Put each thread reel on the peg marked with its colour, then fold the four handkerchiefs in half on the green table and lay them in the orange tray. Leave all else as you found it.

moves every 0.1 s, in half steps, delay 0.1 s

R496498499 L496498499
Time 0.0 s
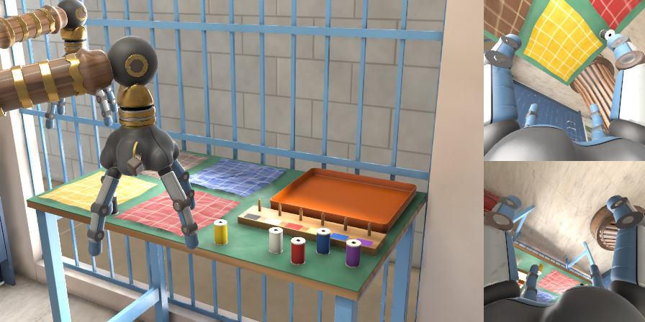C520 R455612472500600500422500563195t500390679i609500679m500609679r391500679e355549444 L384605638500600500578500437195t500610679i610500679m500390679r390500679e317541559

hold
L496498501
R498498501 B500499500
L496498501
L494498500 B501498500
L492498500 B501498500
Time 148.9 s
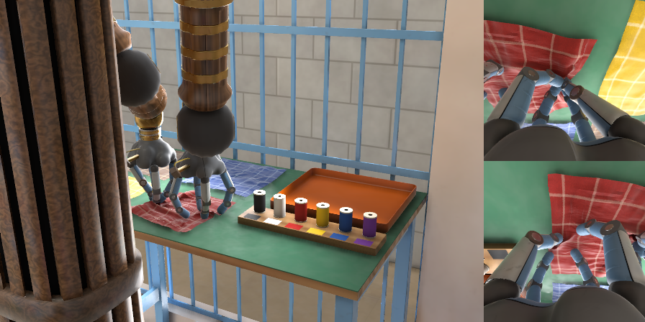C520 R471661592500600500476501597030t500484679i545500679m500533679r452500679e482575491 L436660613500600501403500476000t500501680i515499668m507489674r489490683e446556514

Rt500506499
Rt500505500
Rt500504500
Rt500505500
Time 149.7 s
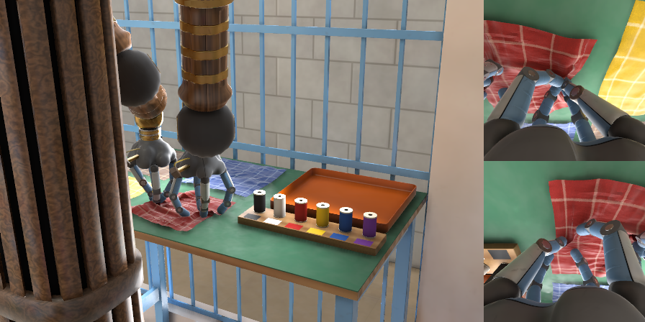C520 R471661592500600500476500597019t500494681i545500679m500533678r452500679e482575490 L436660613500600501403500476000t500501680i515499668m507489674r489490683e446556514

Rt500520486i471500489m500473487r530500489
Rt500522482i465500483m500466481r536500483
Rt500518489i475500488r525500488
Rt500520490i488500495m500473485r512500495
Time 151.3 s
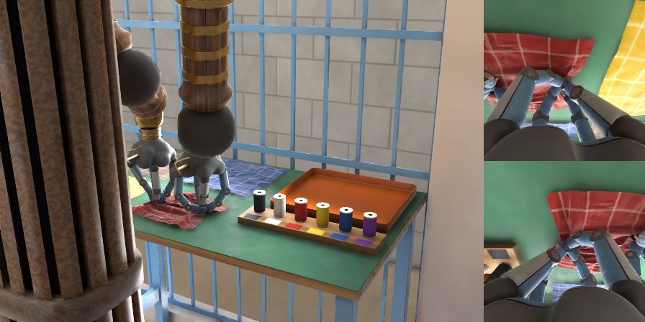C520 R471660593500600500476500597000t500505676i515502669m500523678r483501669e482575490 L436660613500600500403500476000t500501680i515499668m507489674r490490683e446556514

R499486496 L501484498
R499482498 L499482498
R499478498 L499478498r544511468
R499474498 L499474498m493525482
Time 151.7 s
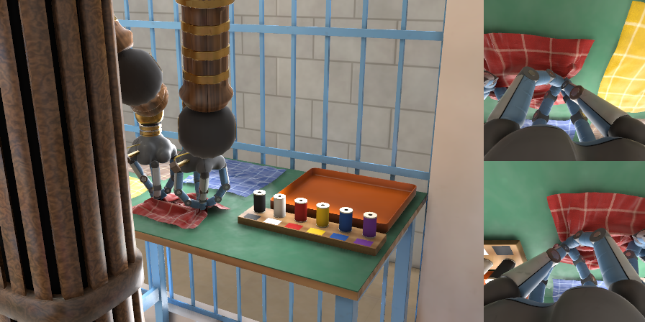C520 R471656593500600500476500597000t500505676i515502669m500523678r483501669e482575489 L436656613500600500403500476000t500501680i515500668m507489674r490489682e447555513

R498472499 L499470498
R498470499 L498470499
R500470500 L498470501
R500470500 L500470500e513490501
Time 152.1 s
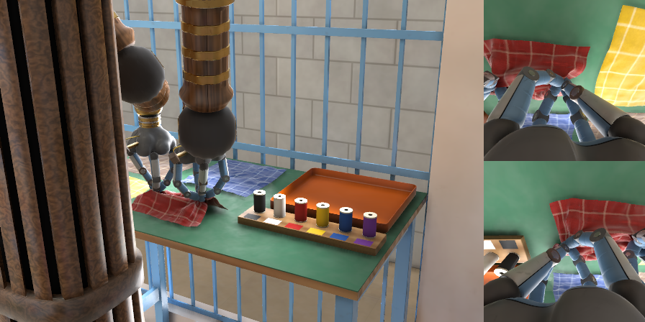C520 R470650593500600500476500597000t500505676i515502669m500523678r483501669e482575489 L436650613500600500403500476000t500501680i515500668m507489674r490489682e449554512

R500470500 L499470498
R499470498 L499470498
R499468498 L499470498
R498468499 L499470498
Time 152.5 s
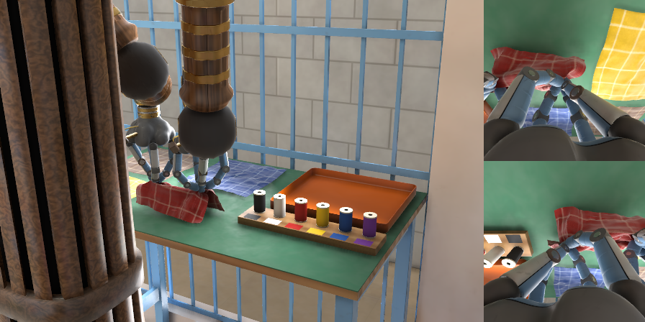C520 R471642593500600500476500597000t500505676i515502669m500523678r483501669e482575489 L436642612500600500403500476000t500501680i515500668m507489674r490489682e451552511

R498470499 L498468499
R499470498 L498470499
R499470498 L499472498
R499476498 L499476498
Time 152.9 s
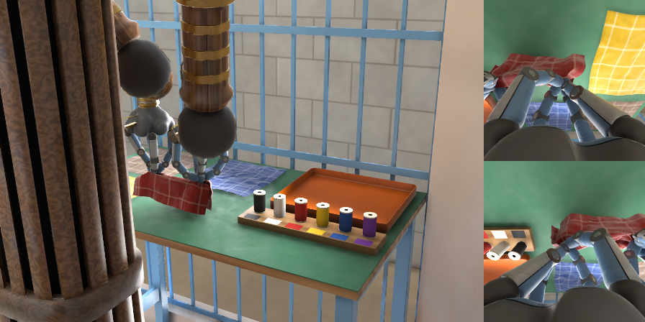C520 R471636593500600500476500597000t500505676i515502669m500523678r483501669e482575489 L436636613500600500403500476000t500501680i515500668m507489674r490489682e452551510

R500484500 L500482500
R499492498 L499490498
hold
hold
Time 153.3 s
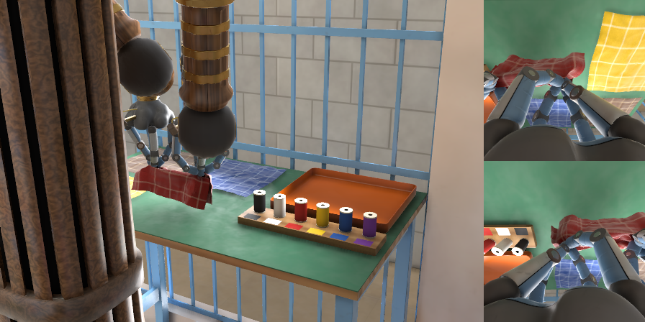C520 R471633593500600500476500597000t500505676i515502669m500523678r483501669e482575489 L436633613500600500403500476000t500501680i515500668m507489674r490489682e452550510

hold
hold
hold
hold
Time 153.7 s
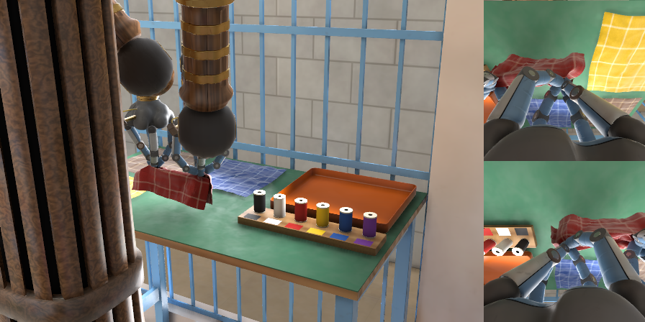C520 R471633593500600500476500597000t500505676i515502669m500523678r483501669e482575489 L436633612500600500403500476000t500501680i515500668m507489674r490489682e452550510

hold
hold
hold
hold
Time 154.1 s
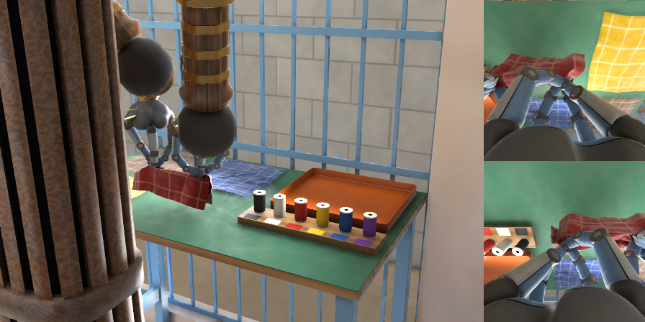C520 R471633593500600500476500597000t500505676i515502669m500523678r483501669e482575489 L436633612500600500403500476000t500501680i515500668m507489674r490489682e452550510

hold
hold
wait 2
R497502497 L497502497
R494504493 L496506493
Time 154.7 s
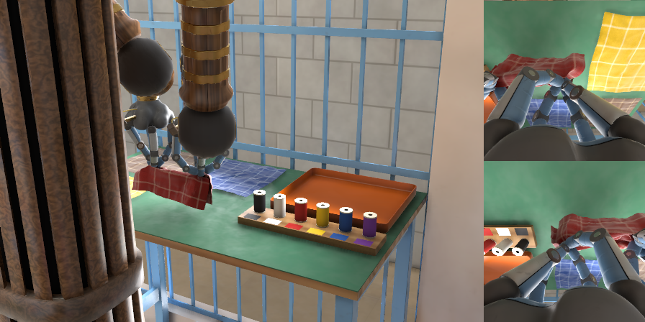C520 R471634592500600500476500597000t500505676i515502669m500523678r483501669e482575489 L436634612500600500403500476000t500501680i515500668m507489674r490489682e452550510

R493508489 L494508491
R492510488 L492510488
R489514484 L492514486
R489516482 L491516484
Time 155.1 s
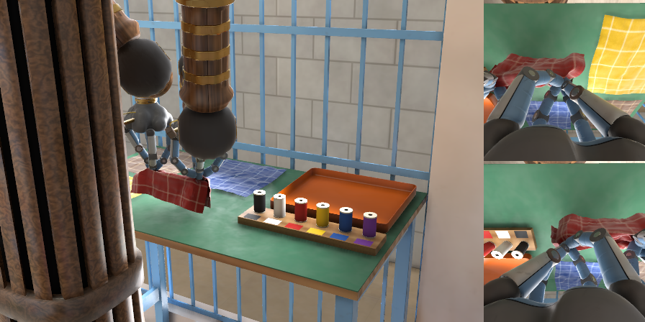C520 R469636590500600500476500597000t500505676i515502669m500523678r483501669e483575487 L435636610500600500403500476000t500501680i515500668m507489674r490489682e452550508

R492518486 L492518488
R495520491 L496520493
R499520498 L498520501
R502520506 L502518506
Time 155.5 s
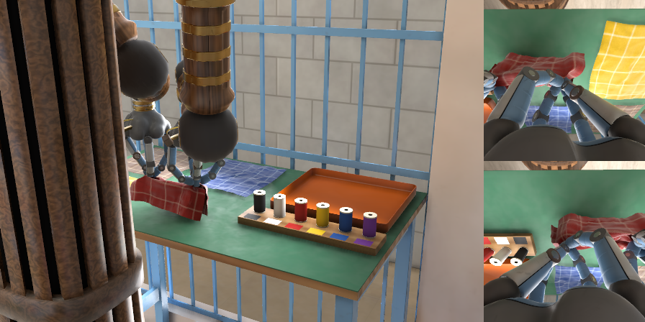C520 R468640588500600500476500597000t500505676i515502669m500523678r483501669e483575485 L434640608500600500403500476000t500501680i515500668m507489674r490489682e450551507

R506518513 L507518511
R511518516 L511518516
R511518518 L509518518
R511516516 L509516518
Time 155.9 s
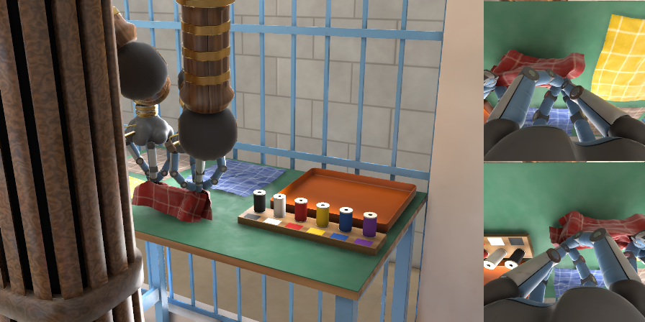C520 R470645591500600500476500597000t500505676i515502669m500523678r483501669e482575488 L436645612500600500403500476000t500501680i515500668m507489674r490489682e450553511

R511514518 L511516516
R511514518 L511516516
R509516516 L511514518
R509514516 L509514518
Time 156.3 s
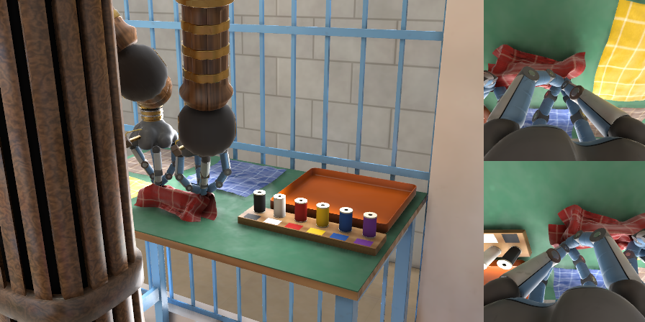C520 R472649595500600500476500597000t500505676i515502669m500523678r483501669e482574492 L438649616500600500403500476000t500501680i515500668m507489674r490489682e449554515

R511514518 L509516518
R511516518 L511516518
R511516518 L511514516
R511514516 L511514516
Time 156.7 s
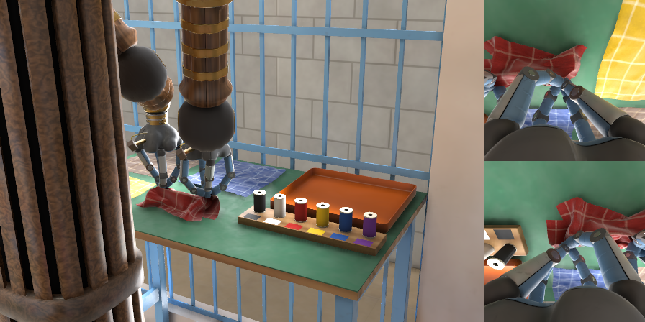C520 R475652600500600500476500597000t500505676i515502669m500523678r483501669e482573497 L441652620500600500403500476000t500501680i515500668m507489674r490489682e448555520

R511514516e491494519 L509516518
R511514518 L511514518
R509514516 L511512516
R511512516 L511512516e504498522
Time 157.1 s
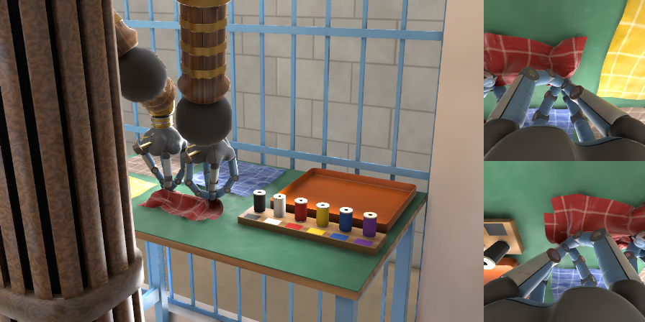C520 R477656604500600500476500597000t500505676i515502669m500523678r483501669e480572501 L443656624500600500403500476000t500501680i515500668m507489674r490489682e448556525

R509508516 L508510514
R510506514 L510506514
R508506508 L507504511
R505502509 L505502509
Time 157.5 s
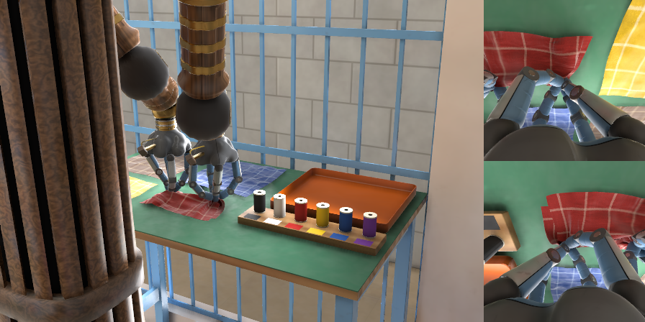C520 R480658608500600500476500597000t500505676i515502669m500523678r483501669e480571505 L446658628500600500403500476000t500501680i515500668m507489674r490489682e448556529

R504500505 L504500505
R503498503 L503500503
hold
hold
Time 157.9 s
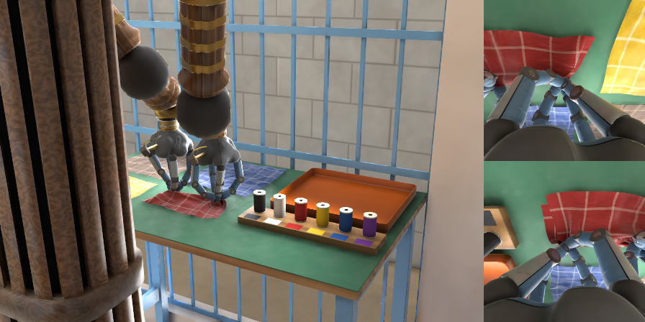C520 R480659609500600500476500597000t500505676i515502669m500523678r483501669e480570506 L446659630500600500403500476000t500501680i515500668m507489674r490489682e448556530

hold
Rt500515489i492498496m500471481r508499496 Lt500477485i494500497m496521484r539511472
Rt500498498i501498502m500485491r499499502 Lt500495495i503500503m496505495r516511487
R499500498t500473503i513498508m500502499r489499508 Lt500520500i513500509m496486503r486511498
Rt500468503i517499510m500510502r485501510 Lt500530501i516500510m496479505r477511499
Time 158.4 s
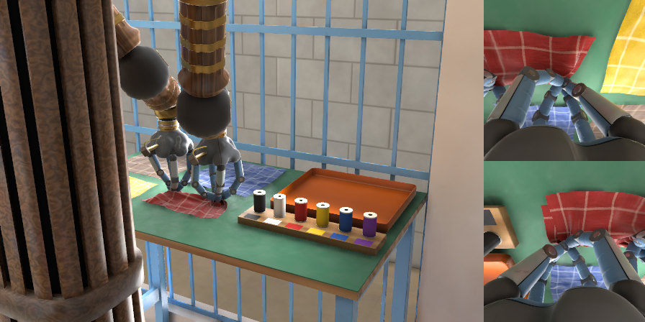C520 R480659609500600500476500597011t500490678i522499674m499521675r477499674e480570506 L446659630500600500403500476008t500512680i523500674m504484674r486496679e448556530

Rt500468502i515501508m501514504r486501508 Lt500528499m494476506r473510499
Rt500484500i507501503m501509503r493501503 Lm496487503r484503499
Rm500503501r498500500 Lt500505499m498495501r495500499
Lt500500499r501499500
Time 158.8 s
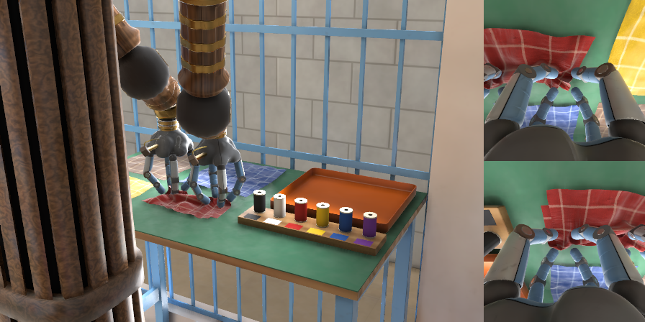C520 R480659609500600500476500597045t500468679i532500679m500532679r467500679e480570506 L446659630500600500403500476047t500533679i531500679m500467679r466501679e448556530

Lt500499500m500501500
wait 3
R499494498 L499496498
R499492498 L499492498
R499488498 L499486498
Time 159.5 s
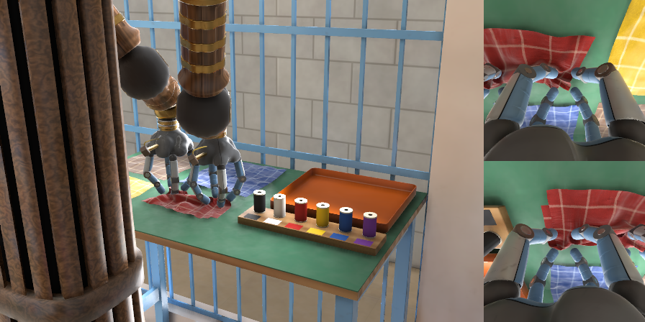C520 R480658609500600500476500597045t500468679i532500679m500532679r467500679e480570506 L446659630500600500403500476045t500532679i531500679m500468679r468500679e448556530

R499484498 L499484496
R496480495 L498482492
R493478489 L495478489
R491478484 L492478486
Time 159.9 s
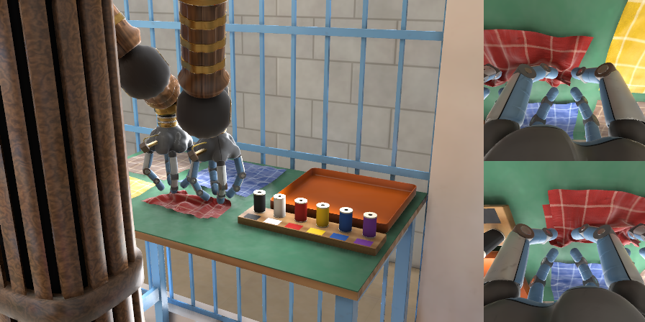C520 R480654608500600500476500597045t500468679i532500679m500532679r467500679e480571504 L446654629500600500403500476045t500532679i531500679m500468679r468500679e449556528

R488478480 L488478480
R487480475 L485478475
R484480471 L484480471
R481480470 L483480469e506492478
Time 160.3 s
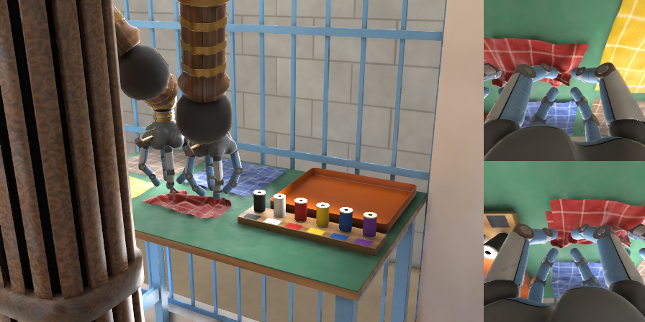C520 R477650604500600500476500597045t500468679i532500679m500532679r467500679e481572499 L443650625500600501403501476045t500532679i531500679m500468679r468500679e449555522

R482480472 L482480472
R485482475 L485482475
R488488478 L488486478
R489490484 L491490482
